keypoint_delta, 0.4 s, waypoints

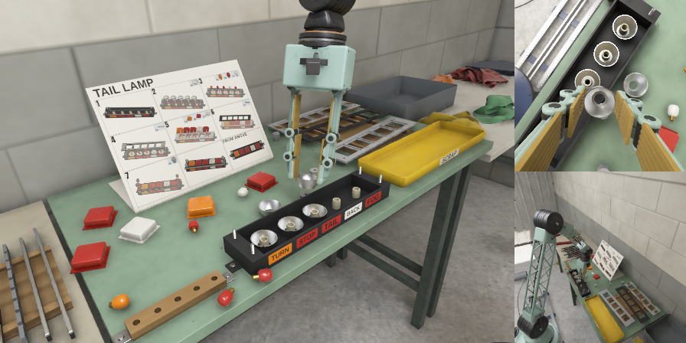R 89 340 651, -12 97 -22, -90 -1 44, 48. Base. Camera 444, -2 46 89, 100 5 0

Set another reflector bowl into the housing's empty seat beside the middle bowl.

R539500473503506531542507566 B500500500
